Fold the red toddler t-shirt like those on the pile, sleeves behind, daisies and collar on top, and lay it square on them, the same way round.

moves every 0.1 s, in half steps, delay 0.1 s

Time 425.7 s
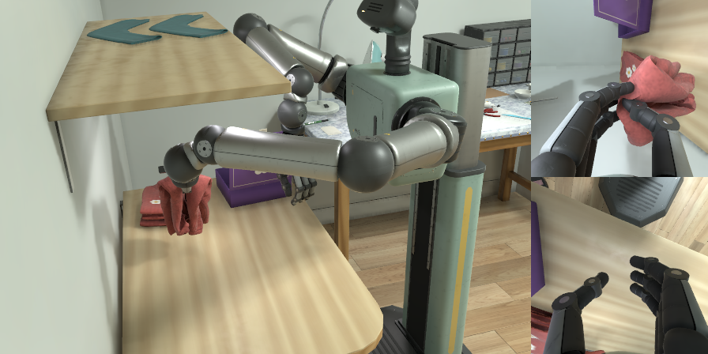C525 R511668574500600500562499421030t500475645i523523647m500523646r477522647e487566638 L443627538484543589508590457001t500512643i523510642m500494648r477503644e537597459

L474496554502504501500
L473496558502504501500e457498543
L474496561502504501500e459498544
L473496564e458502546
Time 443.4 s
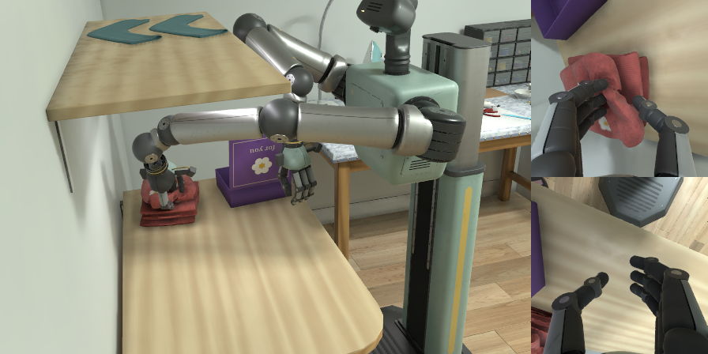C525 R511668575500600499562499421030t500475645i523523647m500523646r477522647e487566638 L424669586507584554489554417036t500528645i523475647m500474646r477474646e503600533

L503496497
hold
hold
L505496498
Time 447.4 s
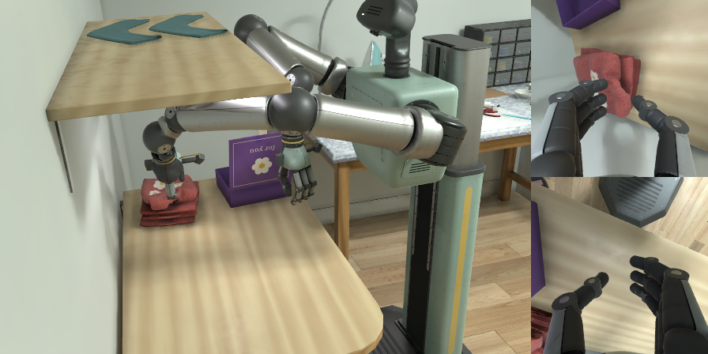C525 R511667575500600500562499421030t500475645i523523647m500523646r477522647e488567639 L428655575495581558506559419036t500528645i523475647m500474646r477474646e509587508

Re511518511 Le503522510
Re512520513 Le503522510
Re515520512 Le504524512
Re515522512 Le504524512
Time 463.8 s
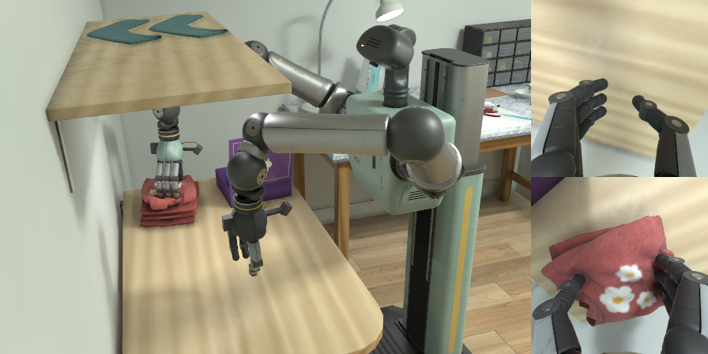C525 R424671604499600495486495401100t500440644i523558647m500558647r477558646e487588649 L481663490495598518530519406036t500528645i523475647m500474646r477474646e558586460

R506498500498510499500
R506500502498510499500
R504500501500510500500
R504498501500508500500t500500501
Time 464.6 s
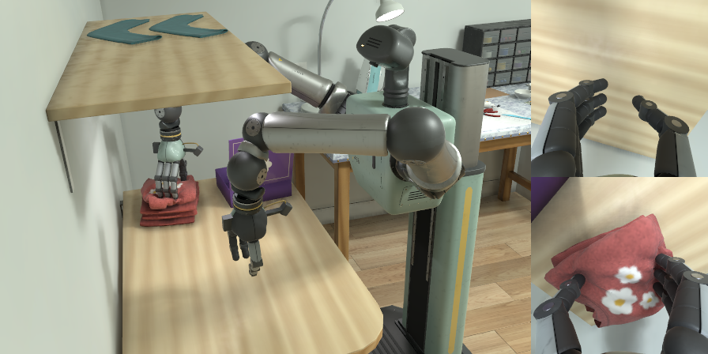C525 R425671604499600495474495404100t500440645i523558647m500558647r477558646e487588651 L481663489495598518530519406036t500528645i523475647m500474646r477474646e558586460

hold
hold
hold
hold
hold
hold
hold
hold
hold
Rt500500499
hold
hold
hold
hold
hold
hold
Rt500500501
hold
hold
hold
hold
hold
hold
hold
Rt500501500
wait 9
Rt500500499
hold
hold
Rt500499500
hold
hold
hold
R504500501497502501500
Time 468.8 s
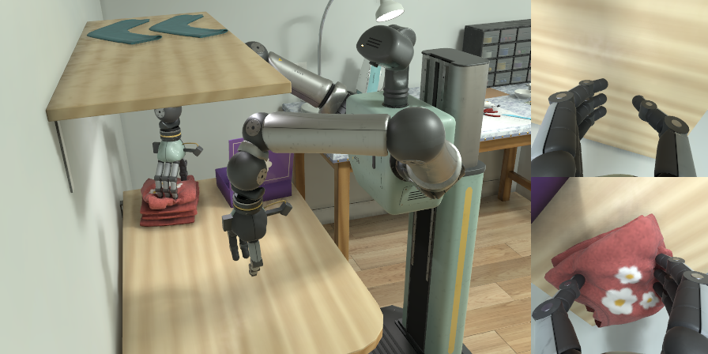C525 R425671604499600495473495404100t500440644i523558647m500558647r477558646e487588651 L481663489495598518530519406036t500528645i523475647m500474646r477474646e558586460

hold
R504500501497502501500
R504500501499504502500t500501501
R504500501500506500500
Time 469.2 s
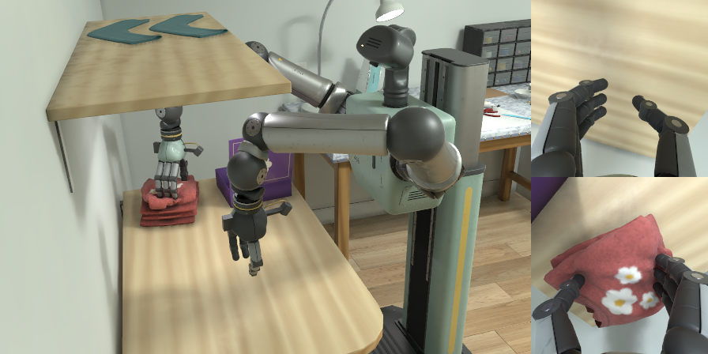C525 R425671603498600494472494404100t500440645i523558647m500558647r477558646e487589652 L481663490495598518530519406036t500528645i523475647m500474646r477474646e558586460

R504500500500508500500
R506500500500508500500
R506498500500508500500
R506498500500508500500
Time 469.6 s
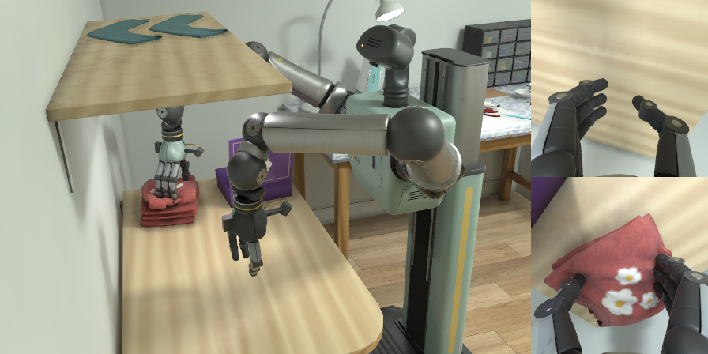C525 R426671603498600494467494406100t500440645i523558647m500558647r477558646e487589653 L481663489495598518530519406036t500528645i523475647m500474646r477474646e558586460

R506500500500508500500
R506500500498508499500
R504500500
R504500501500504500500
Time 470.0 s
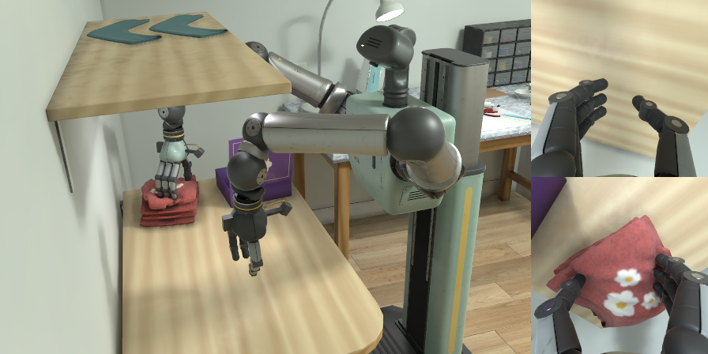C525 R427671603498600494461494408099t500440645i523558647m500558647r477558646e487589654 L481663489495598518530519406036t500528645i523475647m500474646r477474646e558586460

hold
hold
R502498501t500500499
hold
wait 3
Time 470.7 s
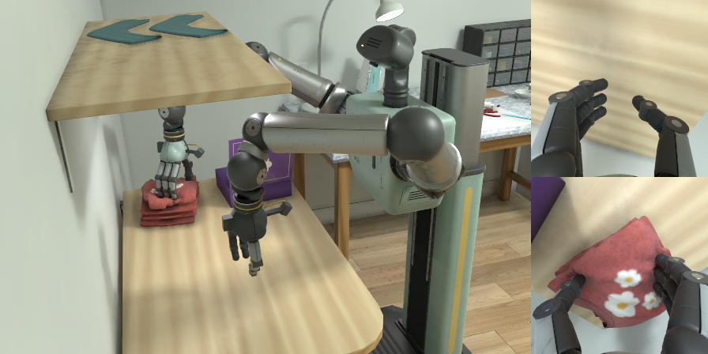C525 R427671603498600494460494409099t500440645i523558647m500558647r477558646e487589654 L481663490495598518530519406036t500528645i523475647m500474646r477474646e558586460

R502492501
R502486501503500499500
R502480501504500500500
R503476499505500498500
R502474501505502498500e508482464
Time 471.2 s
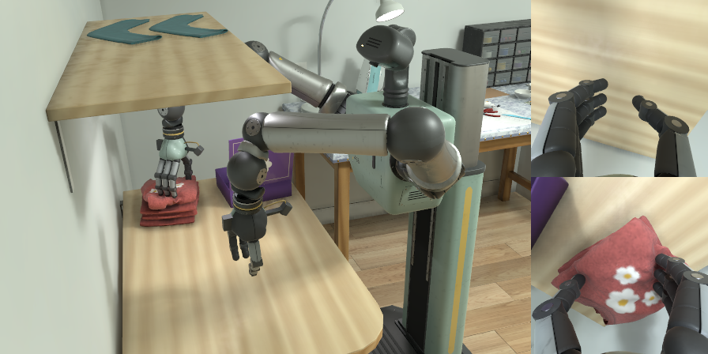C525 R427669603498600496460495408099t500440644i523558647m500558647r477558646e488588652 L481663490495598518530519406036t500528645i523475647m500474646r477474646e558586460

R502476501505502498500e511480466
R502476501e510482469
R502480501503502499500e506488474
R501482503503508499500e507490477
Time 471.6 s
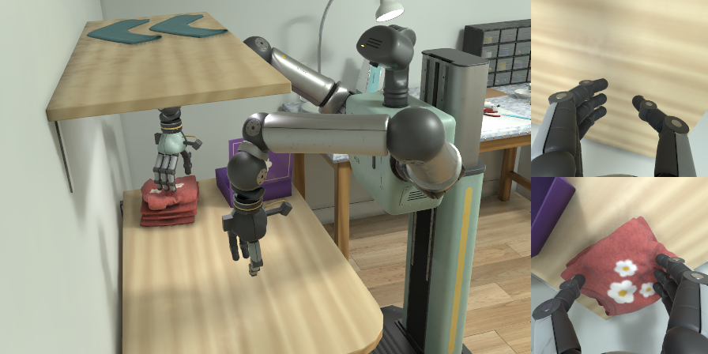C525 R427664603500600499459499409099t500440644i523558647m500558647r477558646e490583646 L481663489495598518530519406036t500528645i523475647m500474646r477474646e558586460

R499486502500514500500e504494480
R497486501500520500500e503496482 Le499496504
R496486500500526500500e499500480
R494490500499532502500e496506483
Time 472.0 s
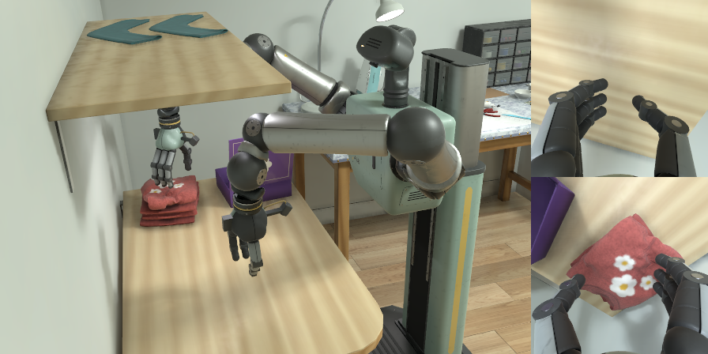C525 R426661603500600500450500413099t500440644i523558647m500558647r477558646e491581642 L481663489495598518530519406036t500528645i523475647m500474646r477474646e558585461

R494494500499532502500e492510486
R496494499500530500500e496506483
R496496499500530500500e499500480
R496496499499532502500
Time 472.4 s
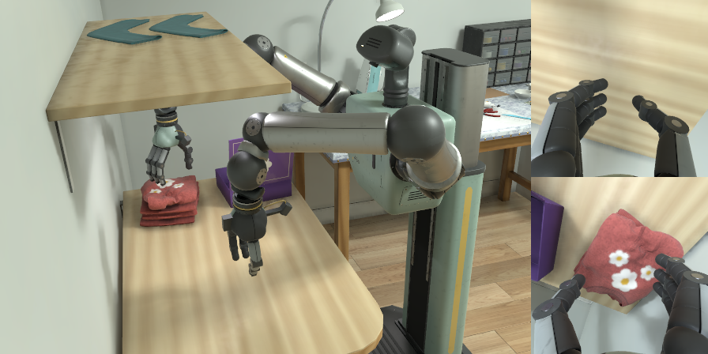C525 R424659602500600500431500428099t500440644i523558647m500558647r477558646e491582640 L480663490495598518530519406036t500528645i523475647m500474646r477474646e558585461

R496496499499534502500
R496498500498536499500e497508481
R494498500498536499500
R494498498500534500500
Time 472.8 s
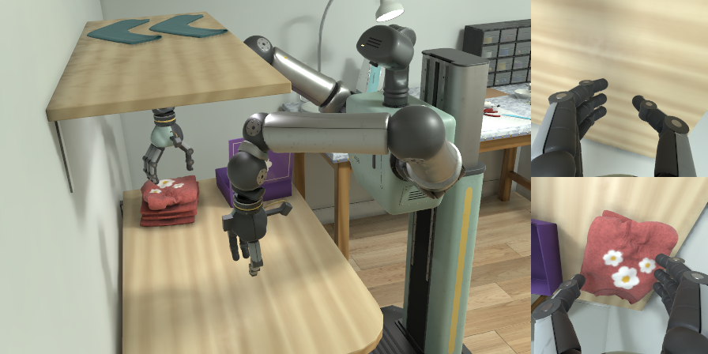C525 R423659602500600500415500448099t500440644i523558647m500558647r477558646e491582638 L481663490495598518530519406036t500528645i523475647m500474646r477474646e558585461

R496498499500532500500e496508483
R496498499499528502500
R498496499499524502500e501500486
R499498502500520500500
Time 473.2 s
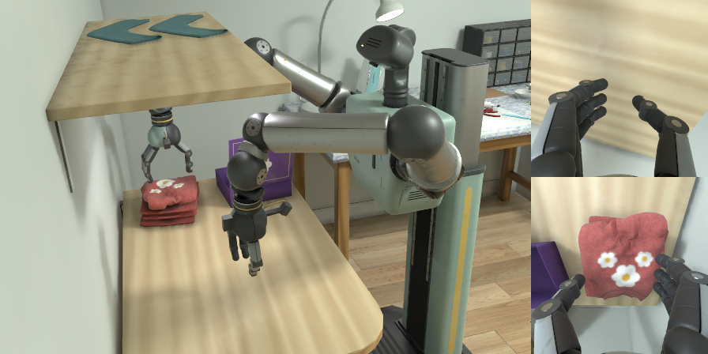C525 R421658601500600500405500470099t500440644i523558647m500558647r477558646e490583635 L481663489495598518530519406036t500528645i523475647m500474646r477474646e558585461

R499498502500514500500
R500500500500508500500
hold
hold
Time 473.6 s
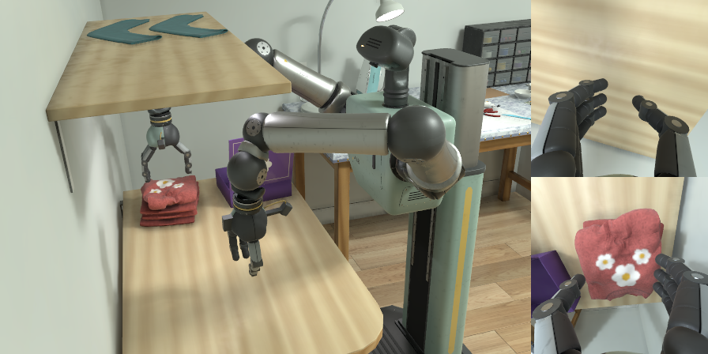C525 R421658601500600501402500482099t500440644i523558647m500558647r477558646e490583633 L481663489495598518530519406036t500528645i523475647m500474646r477474646e558585461

hold
R503500503t500504501i500497500m500497500r500496500
R502500505500498500500t500507501i500494500m500494500r500493500
R500500504500496500500t500511500i500491500m500490500r500490500
R500500504t500510500i500489500m500489500r500489500
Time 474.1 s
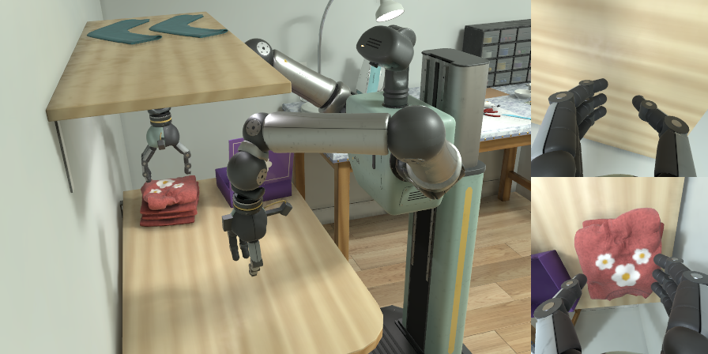C525 R421658601500600501402500481092t500444645i523554647m500554647r477554646e490583633 L481663489495598518530519406036t500528645i523475647m500474646r477474646e558585461

R500502506499496502500t500508500i500489500m500488500r500488500
R502502507499496502500t500505500i500489500m500488500r500488500
R502500507498496499500t500505500i500489500m500488500r500488500
R500500506500494500500t500506500i500488500m500488500r500488500
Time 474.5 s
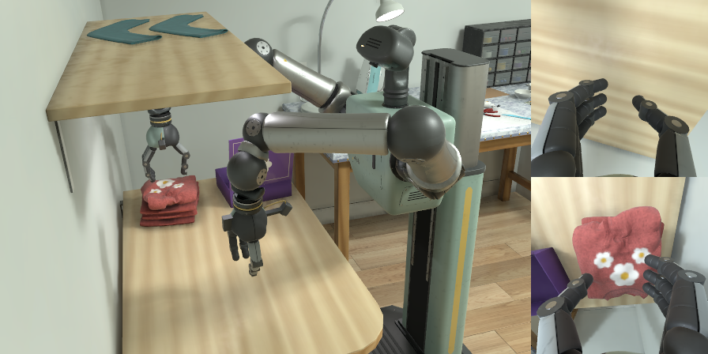C525 R420659602500600500402500478071t500452645i523542647m500541647r477540646e490583635 L481663490495598518530519406036t500528645i523475647m500474646r477474646e558585461

R500502506500494500500t500508500i500488500m500488500r500488500
R500502506500496500500t500509500i500489500m500495500r500495500
R500502506500496500500t500510500i500495500m500495500r500495500
R500502506500494500500t500511500i500496500m500496500r500497500
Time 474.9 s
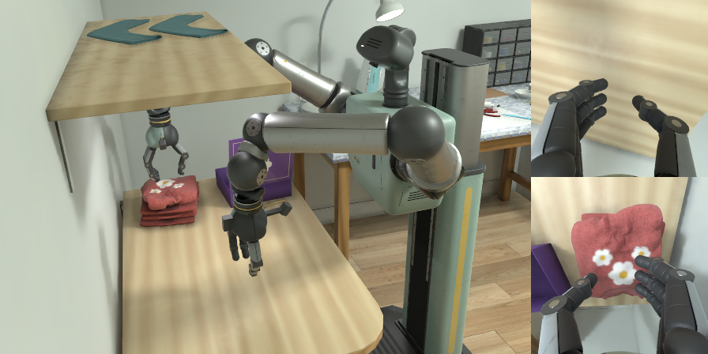C525 R419659603500600500403500474052t500460645i523529647m500530647r477529647e490583635 L481663489495598518530519406036t500528645i523475647m500474646r477474646e558585461

R500504506t500505500i500499500m500499500r500499500
R500504506500496500500t500506499i500495499m500495499r500496499
R502502505500496500500t500501500i500499500m500499500r500499500
R502502505500496500500t500505500r500499500
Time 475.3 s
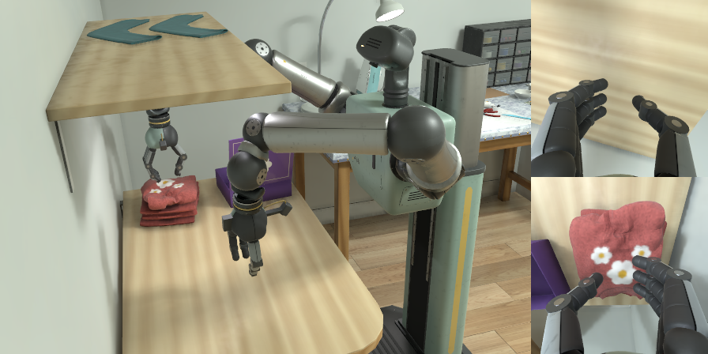C525 R419660604500600500404500471041t500467645i523525647m500526647r477526646e490584635 L481663489495598518530519406036t500528645i523475647m500474646r477474646e558585461

R500502504t500504499i500499499m500498499r500499500
R500504504500498500500t500511498i500495499m500495499r500495499
R501504503t500502500i500501500m500501500r500500501
R503504503500498500500t500502500i500500501m500500501r500499500
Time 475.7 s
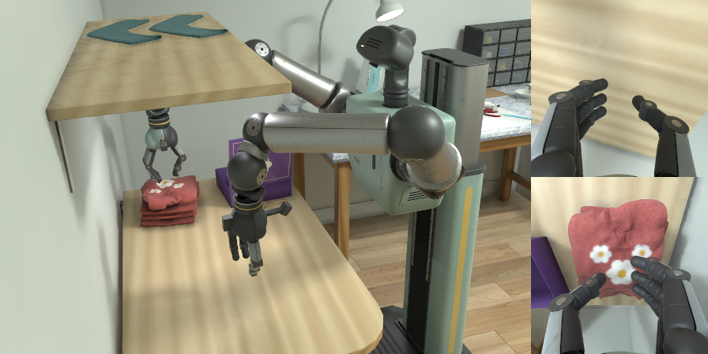C525 R419661604500600500405500469032t500474644i523523646m500523646r477524646e490584635 L481663489495598518530519406036t500528645i523475647m500474646r477474646e558585461

R503506503t500498501i500503501m500503501r500502501
R503506503i500502500
R502508501
R502510501r500501500
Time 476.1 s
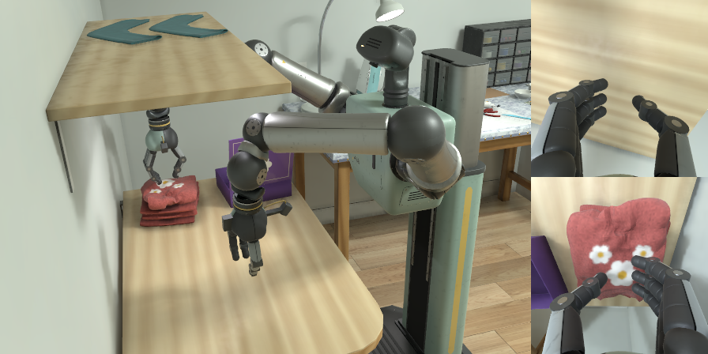C525 R419663604500600500405500468035t500473645i523525647m500525647r477525647e489585636 L481663489495598518530519406036t500528645i523475647m500474646r477474646e558585461

R503510503
R503510503
R502512501
R502512501
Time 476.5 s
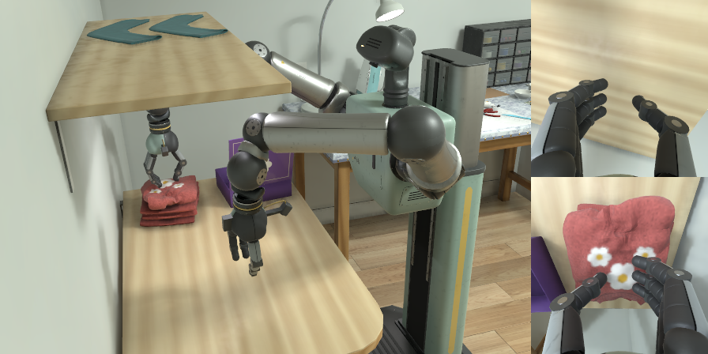C525 R419665604500600500405500468035t500473645i523526646m500526647r477526647e488586637 L481663489495598518530519406036t500528645i523475647m500474646r477474646e558585461

R502512501
R501510503
R503510503
R504510501
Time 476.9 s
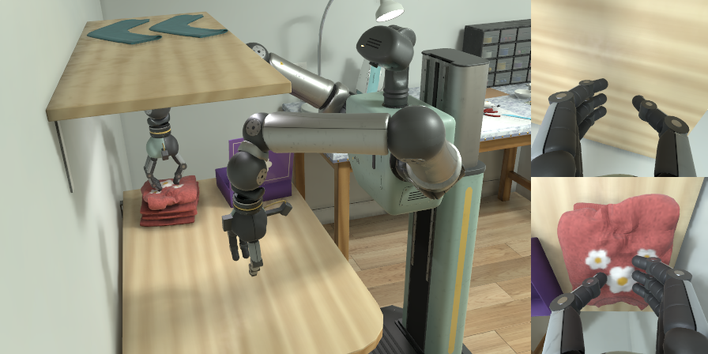C525 R418668604500600500405500468035t500473645i523526646m500526647r477526647e488587638 L481663489495598518530519406036t500528645i523475647m500474646r477474646e558585461

hold
R501504503
hold
Rt500499500
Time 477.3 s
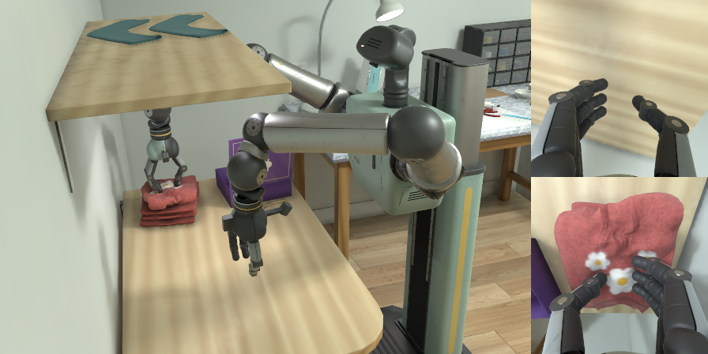C525 R419669604500600501405500468035t500473645i523526646m500526647r477526647e487588639 L481663489495598518530519406036t500528645i523475647m500474646r477474646e558585461

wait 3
Rt500497500i500502500m500503500r500503500
R504502501t500492500i500506500m500506500r500508500
Rt500488500i500509500m500509500r500512500
R501502503t500484500i500511500m500511500r500516499
R501502503500502500500t500481499i500512500m500512500r500519499
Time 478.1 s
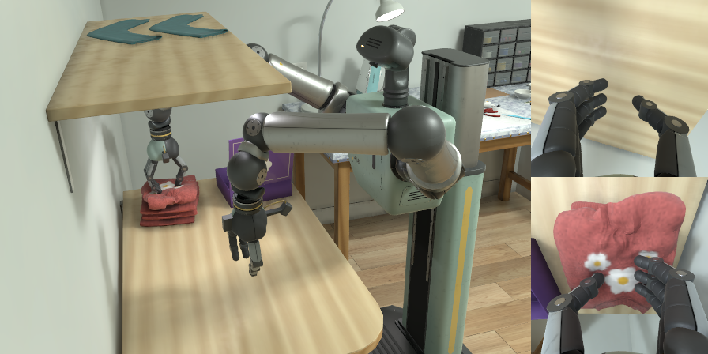C525 R419670604500600500405500468045t500468645i523530647m500530647r477531647e487588639 L481663489495598518530519406036t500528645i523475647m500474646r477474646e558585461

R502504501t500479498i500512500m500513500r500520498
Rt500477498i500513500m500513500r500520498
R504500501500502500500t500477497i500513500m500513500r500518498
Rt500480497i500510500m500510499r500506500
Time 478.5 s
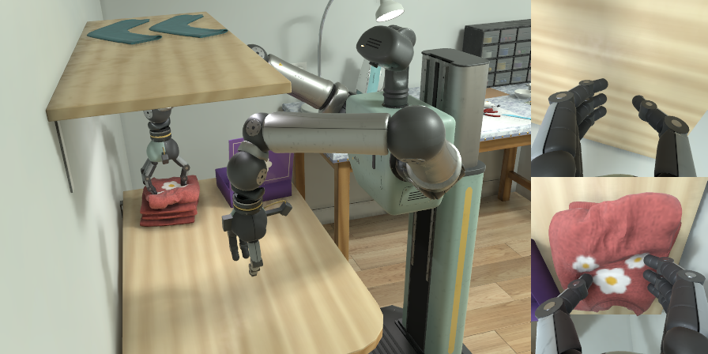C525 R418670604500600501405500469077t500449644i523544647m500544647r477552645e487588639 L481663489495598518530519406036t500528645i523475647m500474646r477474646e558585461

R504500501500504500500i500508500r500497502
R504500501t500492499i500506500m500504500r500493502
R503498503499504502500t500505502i500502500m500501500
R503498503499504502500t500511503
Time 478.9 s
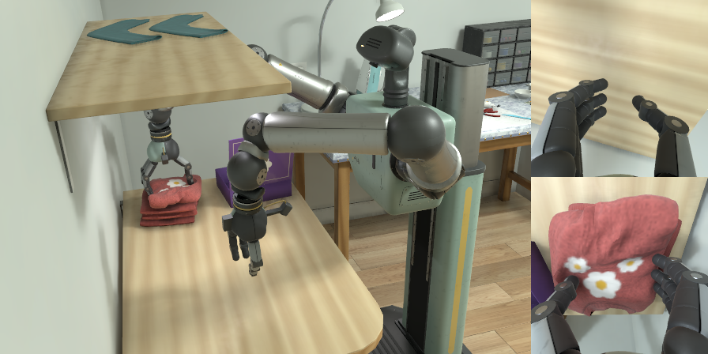C525 R419671604500600501404500471105t500431642i523554647m500554646r477557646e487588639 L481663489495598518530519406036t500528645i523475647m500474646r477474646e558585461

R506500502498504499500t500512503
R506500500498506499500t500512502i500499500m500498500r500497500e500498496
R504500501500506500500t500512502i500497501m500496501r500496501
R504498501500504500500t500512501i500495500m500495500r500495500
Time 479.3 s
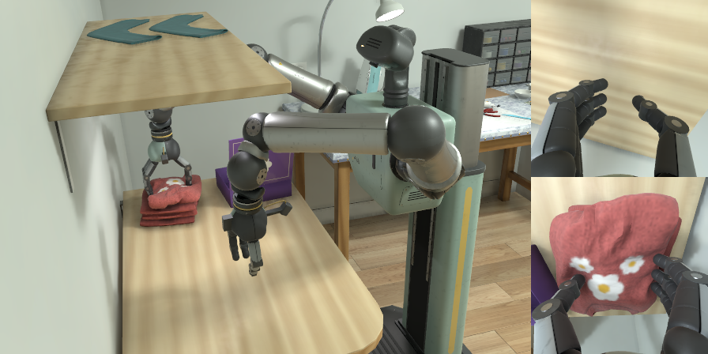C525 R419671604500600500403500475095t500441645i523555647m500554646r477555646e487588640 L481663490495598518530519406036t500528645i523475647m500474646r477474646e558585461

R504500501500504500500i500496500
R504500501500506500500t500505500r500497500
R504500501500506500500t500502500m500498500
R504500501500506500500t500500499i500499500
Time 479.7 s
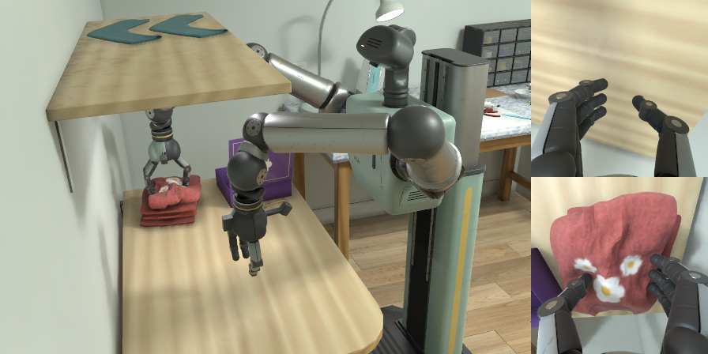C525 R420671604500600500402500478080t500451646i523551647m500549646r477550646e487588640 L481663489495598518530519406036t500528645i523475647m500474646r477474646e558585461

R504500501500506500500t500499500
R503500503500508500500r500498500
R503498503500510500500t500499500i500499500m500499500
R504498501500510500500
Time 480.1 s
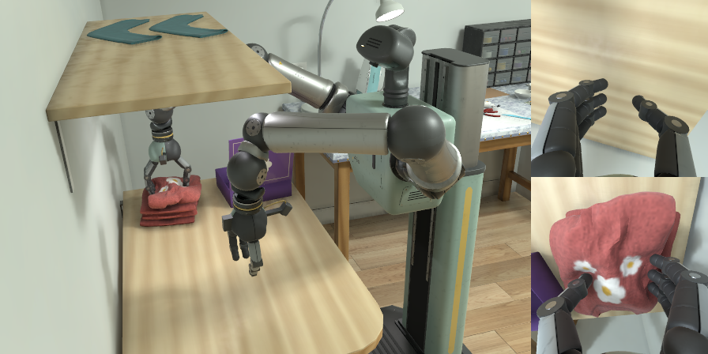C525 R420671604500600500401500483080t500451645i523550647m500549647r477550647e487588641 L481663489495598518530519406036t500528645i523475647m500474646r477474646e558585461

R504500501499510502500
R504500501499510502500
R504500501500510500500
R504500501500508500500t500499500
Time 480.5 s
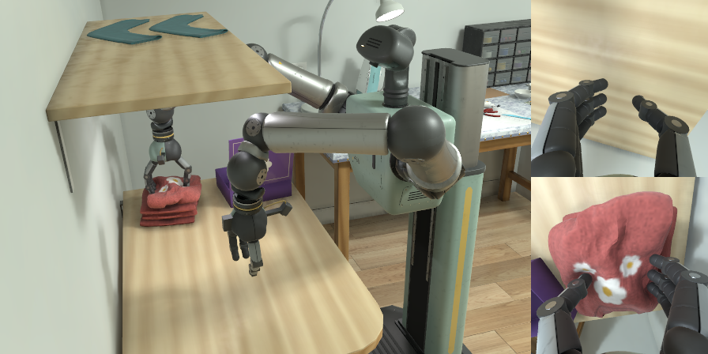C525 R420671604499600500400499491080t500450645i523550647m500548647r477549647e487588642 L481663489495598518530519406036t500528645i523475647m500474646r477474646e558585461

R504500501500508500500
R504498501498508499500
R504500501498508499500
R504500501500506500500
